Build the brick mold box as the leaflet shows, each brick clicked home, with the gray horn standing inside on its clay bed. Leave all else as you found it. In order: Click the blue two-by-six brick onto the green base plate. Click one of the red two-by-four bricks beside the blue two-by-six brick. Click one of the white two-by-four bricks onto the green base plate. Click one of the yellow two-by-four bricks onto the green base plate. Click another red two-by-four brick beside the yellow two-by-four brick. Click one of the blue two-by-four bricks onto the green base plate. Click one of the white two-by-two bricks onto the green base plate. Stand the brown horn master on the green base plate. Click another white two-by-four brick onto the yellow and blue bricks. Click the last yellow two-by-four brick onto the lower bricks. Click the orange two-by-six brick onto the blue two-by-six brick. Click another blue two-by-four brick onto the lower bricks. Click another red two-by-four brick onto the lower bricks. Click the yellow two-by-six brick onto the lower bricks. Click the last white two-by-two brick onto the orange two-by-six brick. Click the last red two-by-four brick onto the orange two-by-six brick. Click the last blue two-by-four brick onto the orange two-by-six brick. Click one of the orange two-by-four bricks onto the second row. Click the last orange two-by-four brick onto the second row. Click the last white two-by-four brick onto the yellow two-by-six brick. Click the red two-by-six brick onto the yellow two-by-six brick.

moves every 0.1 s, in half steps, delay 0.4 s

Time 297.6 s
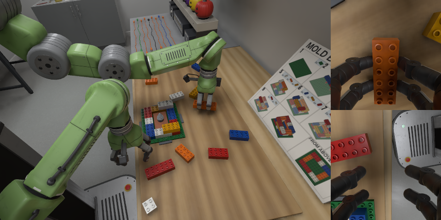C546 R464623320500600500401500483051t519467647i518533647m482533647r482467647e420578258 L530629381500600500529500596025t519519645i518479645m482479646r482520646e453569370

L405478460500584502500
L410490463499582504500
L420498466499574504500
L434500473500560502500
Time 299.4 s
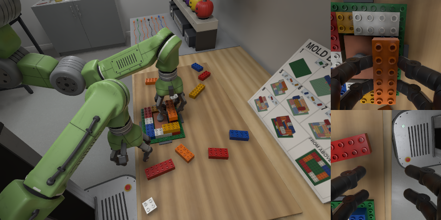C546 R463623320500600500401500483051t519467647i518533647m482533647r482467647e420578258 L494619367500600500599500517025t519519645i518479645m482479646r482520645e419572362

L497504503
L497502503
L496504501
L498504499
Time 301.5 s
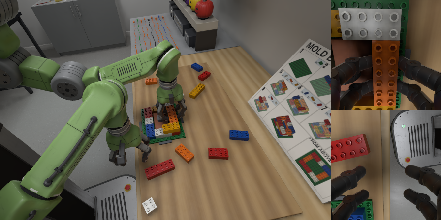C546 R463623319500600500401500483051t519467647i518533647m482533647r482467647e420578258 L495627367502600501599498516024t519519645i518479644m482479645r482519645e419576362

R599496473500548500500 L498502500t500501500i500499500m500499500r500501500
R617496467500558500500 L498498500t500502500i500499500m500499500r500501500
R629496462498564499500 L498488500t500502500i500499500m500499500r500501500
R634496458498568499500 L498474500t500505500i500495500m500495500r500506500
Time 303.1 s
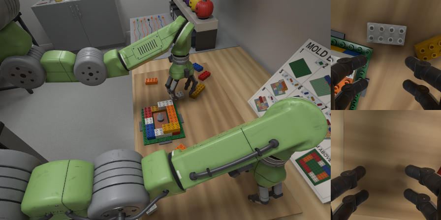C546 R548622295499600500471500596051t519467647i518533647m482533647r482467647e472575279 L508620394499600499588501547049t519532646i518467647m482467647r482533647e433570371

L524502556503478497500
L514502533501486498500
L507502519
L501502506501498498500
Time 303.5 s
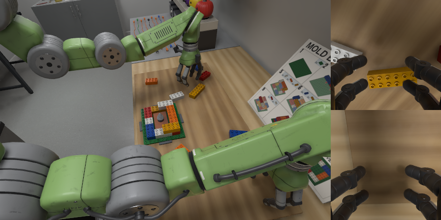C546 R556621293499600500485500599051t519467647i518533647m482533647r482467647e481572278 L517620414499600499574502568049t519532646i518467647m482467647r482533647e446564384

hold
hold
hold
hold
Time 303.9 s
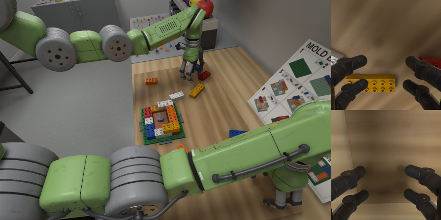C546 R556621293500600500485500599051t519467647i518533647m482533647r482467647e480572278 L521621423499600499566501575050t519533646i518467647m482467647r482533647e451560389

R498498499
R495496497
R493496496
hold
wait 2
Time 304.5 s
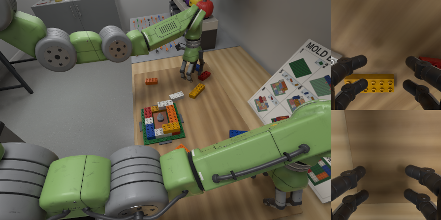C546 R556621293500600500485500599051t519467647i518533647m482533647r482467647e480572278 L521621423500600500565500576050t519533646i518467647m482467647r482533647e451561389

R498500500 B500502499
B500508496
B500518491
B501529486
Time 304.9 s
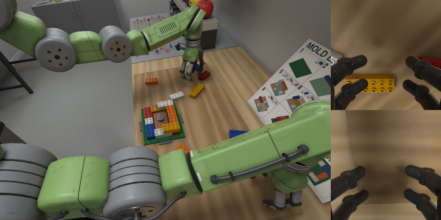C546 R555621292500600500485500599051t519467647i518533647m482533647r482467647e480572278 L521621423500600500565500576050t519533646i518467647m482467647r482533647e451561389

B501540481
B502549477
L497500505 B502555474
B502559472
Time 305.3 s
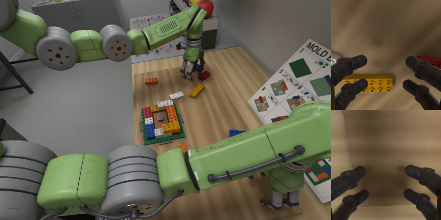C546 R553622293500600501487499599051t519467647i518533647m482533647r482467647e478572280 L522621424500600501567500574050t519533646i518467647m482467647r482533647e451561391

B502563470
B503564469
B503561470
B502558472
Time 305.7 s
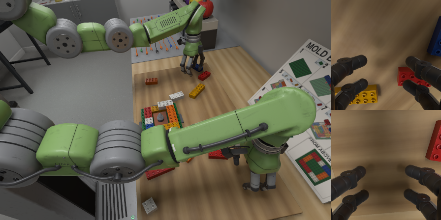C546 R545621303500600500493500600051t519467647i518533647m482533647r482467647e471572293 L523621436500600500572500570050t519533646i518467647m482467647r482533647e450561406

B502552475
B502545479
B501536483
B500527487
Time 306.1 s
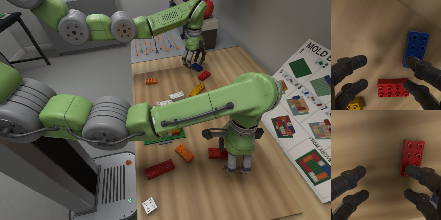C546 R537621315500600500502500600051t519467647i518533647m482533647r482467647e461572312 L526621449500600500578500563050t519533646i518467647m482467647r482533647e451561426

B500516492
hold
hold
hold
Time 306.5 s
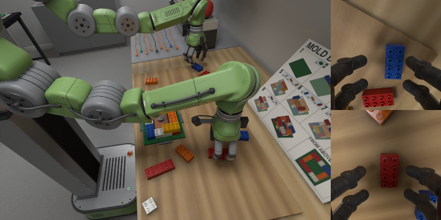C546 R532621323500600500508500600051t519467647i518533647m482533647r482467647e456572326 L529621458500600500581500559050t519533646i518467647m482467647r482533647e453561441

hold
hold
hold
R497500503 L497502503
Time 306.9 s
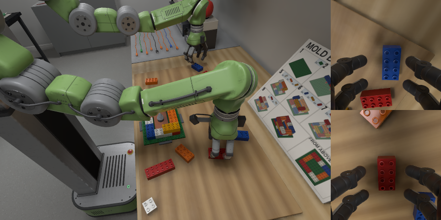C546 R531621324500600500509500600051t519467647i518533647m482533647r482467647e454572329 L529621459500600500582500558050t519533646i518467647m482467647r482533647e453561443

R498510499e504510499 L498510499e504510501
R498522499e504522499 L498520499e504520501
R498522499e504522501 L498520499e504522501
Re504510501 L498510499
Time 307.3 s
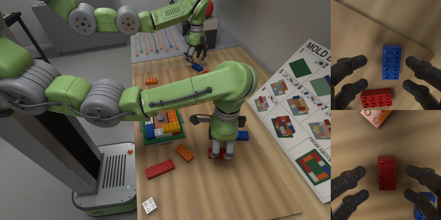C546 R531621324500600500509500600051t519467647i518533647m482533647r482467647e454572329 L529621459500600500582500558050t519533646i518467647m482467647r482533647e453561443

R498500500
L496498501
hold
hold
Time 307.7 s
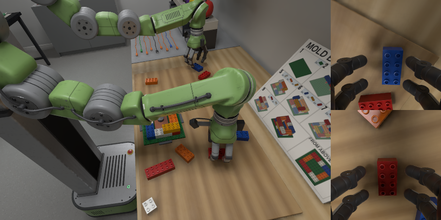C546 R531625324500600500509500600051t519467647i518533647m482533647r482467647e454576329 L529625459500600500582500558050t519533646i518467647m482467647r482533647e453564443

R502500500 L508498498
R508500500500502500500 L516498498500502500500
R508500500 L515500501
R504498499500502500500 L508500500
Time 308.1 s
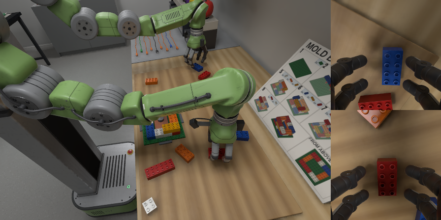C546 R531625324500600500509500600051t519467647i518533647m482533647r482467647e454576329 L529625459500600500582500558050t519533646i518467647m482467647r482533647e453565443

L502498500
hold
hold
R498498500
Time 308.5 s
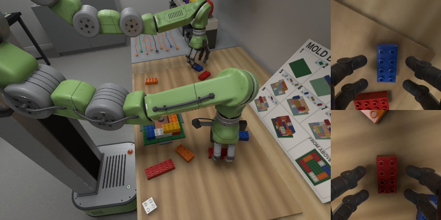C546 R532626324500600500510500599051t519467647i518533647m482533647r482467647e456575329 L532626459500600500582500557050t519533646i518467647m482467647r482533647e456563444

L498502500t500498501i500503500m500503500r500497500
L495522503t500493501i500508500m500508500r500492500
L493540504t500489500i500512500m500512500r500488500
L492532502t500488500i500512500m500512500r500488500
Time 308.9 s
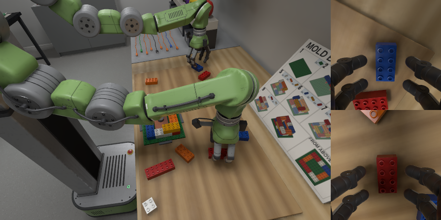C546 R532625324500600500511500599051t519467647i518533647m482533647r482467647e456575329 L533625459500600500582500557050t519533646i518467647m482467647r482533647e457563444

L496512501t500495499i500507499m500506499r500494499
L496500501t500485495i500521492m500521492r500479492
Lt500474487i500538480m500538480r500463480
Lt500467482i500545472m500545472r500455472
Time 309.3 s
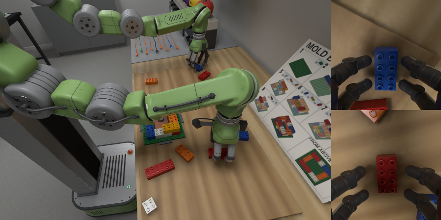C546 R533625324500600500511500599051t519467647i518533647m482533647r482467647e456575329 L532630460500600500582500557038t519527647i518473647m482473647r482526647e456564444

L498496500r500455472
L498486499i500545472m500545472
L495476497
L489476488500496500500
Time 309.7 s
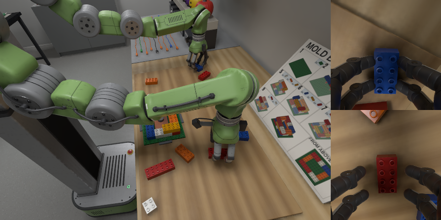C546 R532625324500600500511500599051t519467647i518533647m482533647r482467647e456575329 L532632460500600500582500557025t519521646i518479646m482479646r482520646e456565444

L479480474500490500500
L461482450500480500500
L442484426500470500500
L430484408500464500500
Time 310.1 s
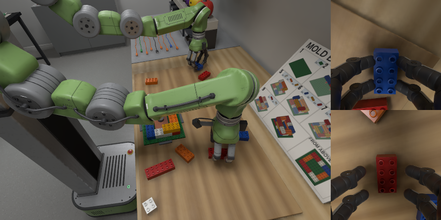C546 R533625324500600500511500599051t519467647i518533647m482533647r482467647e456575329 L532629460500600500582500557025t519520645i518479646m482479646r482520645e456565444

L424484399499460502500
L423484396499458502500
L423484396499458502500
L423486396499458502500
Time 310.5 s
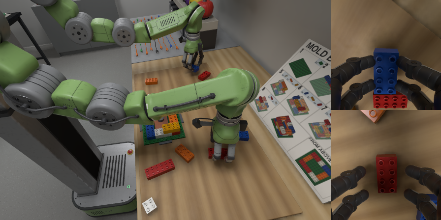C546 R533626324500600500511500599051t519467647i518533647m482533647r482467647e456575329 L523625448501600500571499570025t519520645i518479646m482479646r482520645e447570439

L423486398499458502500
Re502502500 L423486398499458504500e450502471
L423484396499458504500
L423484396499460502500
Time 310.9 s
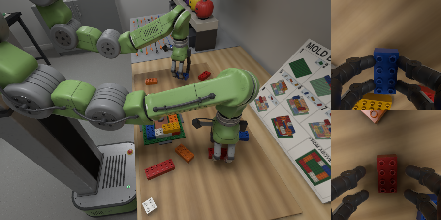C546 R532625324500600500511500599051t519467647i518533647m482533647r482467647e456575329 L507622426502600500547499588025t519520645i518479646m482479646r482520645e432578430

L423486398499460502500
L429490404499462502500
L436498417499466502500
L448500432498472500500
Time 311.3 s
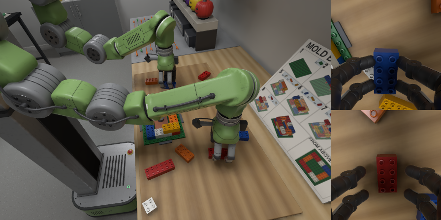C546 R533625324500600500511500599051t519467647i518533647m482533647r482467647e456575329 L493619407501600501522499598025t519520645i518479646m482479646r482520645e420580423

L461502450498478500500
L474506469499486502500
L486508485499494502500
L493506496
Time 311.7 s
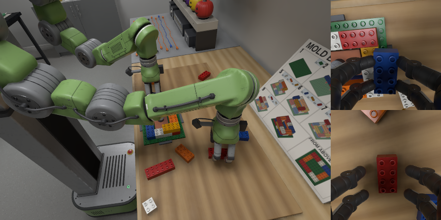C546 R532625324500600500511500599051t519467647i518533647m482533647r482467647e456575329 L476617385501600501492499600025t519520645i518479646m482479646r482520645e413582419

L498500499
hold
hold
hold
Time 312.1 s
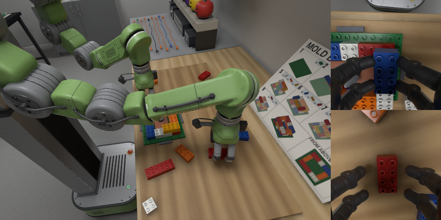C546 R532625324500600500511500599051t519467647i518533647m482533647r482467647e456575329 L472618379500600500484500599025t519520645i518479646m482479646r482520645e411583417

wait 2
L499514502498498500500
L499528504e495516505
L499528504e493512506
L499520502500500498500e495508503
L498514500e497506503
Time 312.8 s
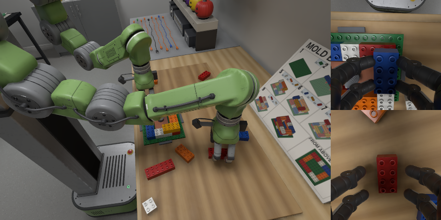C546 R532625324500600500511500599051t519467647i518533647m482533647r482467647e456575329 L472618379500600500484500599025t519520645i518479646m482479646r482520645e411583417

L498510500e499502502
L497516503
L497524503
L495532503
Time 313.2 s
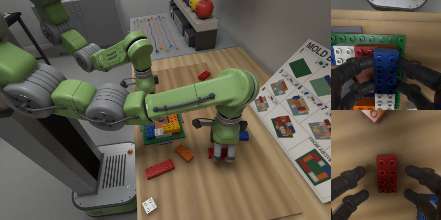C546 R532626324500600500511500599051t519467647i518533647m482533647r482467647e456576329 L472624379500600499483501599025t519520645i518479646m482479646r482520645e410586418

L495538503
hold
L495534503
hold
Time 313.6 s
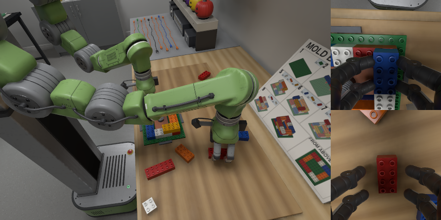C546 R532625324500600500511500599051t519467647i518533647m482533647r482467647e456575329 L472626379501600499483501599024t519520645i518479645m482479645r482520645e410587418

hold
R502524501t500506500i500494500m500494500r500506500 L497518503t500483494i500525490m500525490r500475490
R503544503t500512500i500488500m500489500r500511500 L499506502t500499500i500501500m500501500r500499500
R501536504t500512500i500488500m500488500r500512500 L498504500t500501500i500500501m500499500r500501500
R500512502t500503500i500498500m500498500r500502500 L497502503t500501500i500499500m500499500
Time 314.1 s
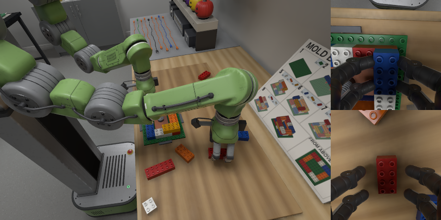C546 R532625324500600500511500599051t519467647i518533647m482533647r482467647e457575329 L472626379502600498483502598024t519520645i518480645m482479645r482520645e410588418

Rt500510497i500485496m500485496r500515496 L497496503t500501500i500499500m500499500r500501500
Rt500523490i500468485m500468485r500532485 L496486501t500502500i500498500m500498500r500501500
Rt500534482i500454472m500454472r500546472e500500500 L496478501t500510501i500491500m500491501r500510501e502478500
R496496501t500534481i500454471m500454471r500546471 L499472502i500490500m500490501r500510501
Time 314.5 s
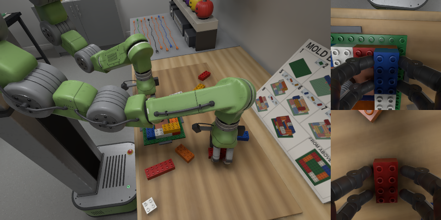C546 R532631325499600500511500599036t519474647i518526647m482526647r482474647e456578329 L473626379500600499483501599027t519521645i518478646m482478645r482522646e410587418

R496486501t500533482m500455472r500545472 L510472508500494500500i500492500m500492501
R495476503 L527478516500488500500
R487466507500498500500 L555486532500478500500t499501500m500499500
R470462514500496500500 L579496546500470500500
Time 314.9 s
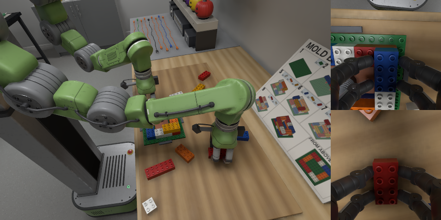C546 R533632325500600500511500599025t519480646i518521646m482521646r482480646e456578329 L472624379500600499483501599035t519525645i518475646m482475646r482524646e410585418

R440464523500492500500 L598498556500462500500
R414466534500488500500 L608498562501458498500
R393468543500484502500 L611498565501456498500
R384470547500484502500 L609500564501456498500
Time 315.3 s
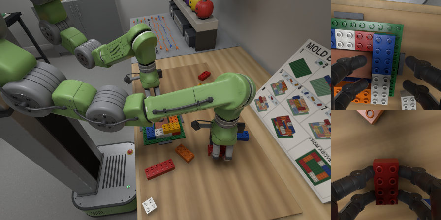C546 R532628325500600500510500599025t519480645i518521646m482521645r482480645e455577329 L477619381500600499477501597049t519532646i518467646m482467647r482532647e414581417

R380478548499482502500 L601506559500460498500
R382488548499482504500 L592512554499464496500
R390496546501484504500 L575516543501470496500
R400500539501486504500 L555516532501478496500
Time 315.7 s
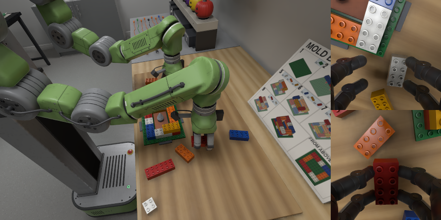C546 R516620332502600500502500600024t519480645i518521646m482521645r482480645e441581332 L501620394499600500447500585050t518533646i518467646m482467647r482533647e431579417

R419500530501488504500 L533518518501486496500
R440502523499492504500 L516516508
R461506516 L505510503500498498500
R478510510500498502500
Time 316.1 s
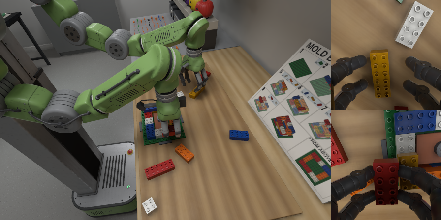C546 R492617341502600500490500599024t519480645i518521646m482521645r482480645e419582334 L521622406499600500427499568050t518533646i518467646m482467647r482533647e447575420

R489508505
R494502501500498502500 L498500500
hold
hold
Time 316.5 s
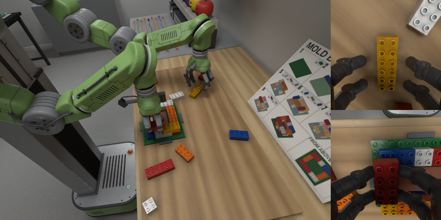C546 R478617347501600500484500599024t519480645i518521646m482521645r482480645e407582333 L526625408499600500423499563050t518533646i518467646m482467647r482533647e451573420

hold
hold
hold
R500516500
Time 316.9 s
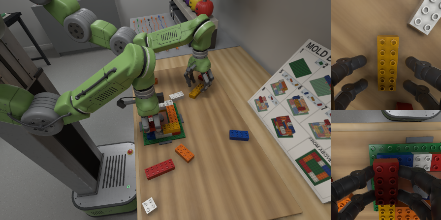C546 R477618347500600500483500598024t519480645i518521646m482521645r482480645e406583333 L526625408500600500423500563050t518533646i518467646m482467647r482533647e451574420

R502532500e500516500
R502532501e500510500
R500522502502500500500
R498512500
R498510500500500500500
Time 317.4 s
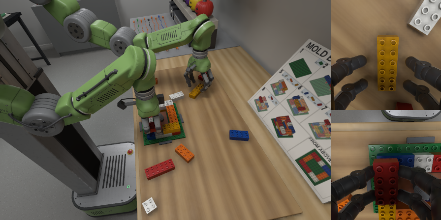C546 R477621347500600500483500598024t519480645i518521646m482521645r482480645e406584333 L526625408500600500423500563050t518533646i518467646m482467647r482533647e451574420

R498514500
R496524499
R496532499
R496538499
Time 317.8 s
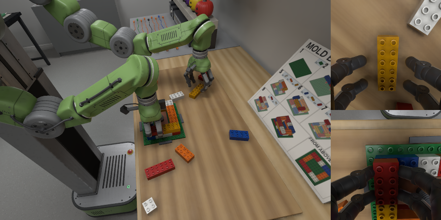C546 R478625347499600501483499598024t519480645i518521646m482521645r482480645e406586333 L526625408500600500423500563050t518533646i518467646m482467647r482533647e451574420

R494534500
hold
hold
R496518499t500517493i500474490m500474490r500525490 L500526502500498500500t500495500i500505500m500506500r500494500
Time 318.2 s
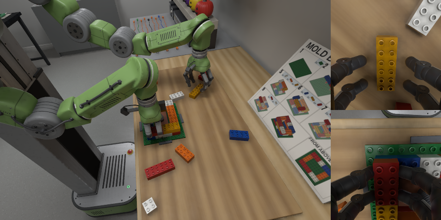C546 R478626347501600501483499598024t519481645i518521645m482521645r482480645e406587333 L526625408500600500423500563050t518533646i518467646m482467647r482533647e451574420

R498506499t500500501i500499500m500499500r500501500 L499548502t500490500i500511500m500511500r500489500
R498504500t500499500i500501500m500501500r500499500 L499538502t500489500i500511500m500512500r500488500
R498502500t500499500i500501500m500501500r500499500 L498512500t500490500i500511500m500511500r500490500
R498496499t500499499i500501500m500501500r500499500e498488499 Lt500492498i500511497m500512496r500488496e498504500
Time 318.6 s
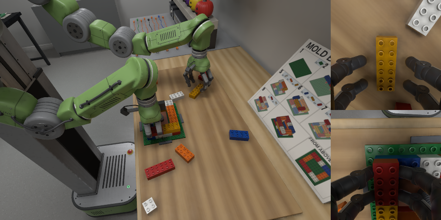C546 R478626347501600501482500598024t519481645i518521645m482521645r482480645e406587333 L526625408500600500422500563050t518533646i518467646m482467647r482533647e451574420

R498486499t500498499i500502500m500502500r500499500e498484499 Lt500481492i500527488m500529487r500472487
R498474500t500490500i500509500m500509500r500490500e500476500 Lt500470484i500542475m500543473r500457474e500500500
R498466499t500490501i500511500m500511500e500468500 L498494500t500469483i500544473m500545472r500455472e502502500
R503470489500498500500i500508501m500508501r500492501 L498472500t500469483m500545472
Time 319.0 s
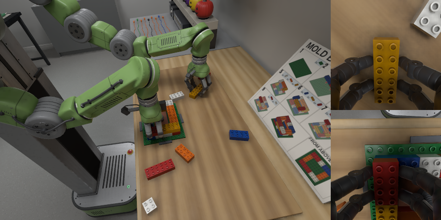C546 R478626347499600501483499598029t519478646i518523645m482523646r482477646e406587333 L526632409500600500422500563029t518522647i518477647m482478647r482522647e450576421

R512480472500494500500t499497501 L496452499500502500500
R523490443500488500500i500500501 L490452492500510500500m500545472
R528496415500484498500 L479462483500524500500
R518500390500480498500 L461468466500548500500
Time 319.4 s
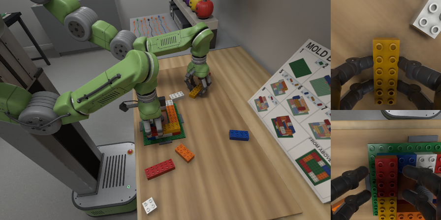C546 R478621347499600501482499598047t519469646i518532646m482531646r482470646e406581333 L525631409500600500422500563025t518520645i518479645m482479646r482520645e449577421

R502502376498478499500 L440470451500568500500
R491504370498478499500 L425474440502584501500
R487510373498478499500 L420480435502594501500
R487512382498478499500 L419486431500598502500
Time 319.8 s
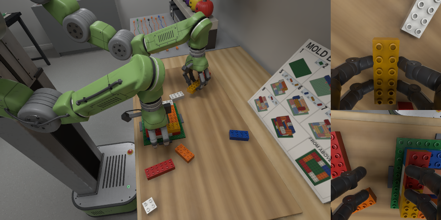C546 R483619333499600501473499596050t518467646i518533647m482534647r482467647e409578332 L523622406501600500431501572025t518520645i518479645m482479646r482520645e449576420

R488514394498480499500 L419490431500598502500
R491512416498484499500 L420490433500598502500
R493512438496488501500 L418492434500600502500
R495512462 L418494434500598502500
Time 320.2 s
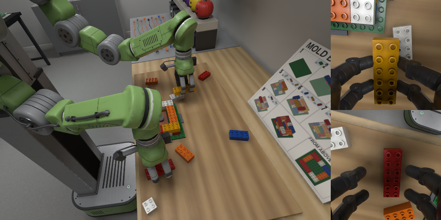C546 R482621306500600501458499591050t518467646i518533647m482533647r482467647e410577329 L507617393501600500486500599025t518520645i518479645m482479646r482520645e438578416

R497512480498498499500 L420496433500596502500
R498506492 L425498438500590502500
R498500499 L433500447500580502500
L446500458499564502500
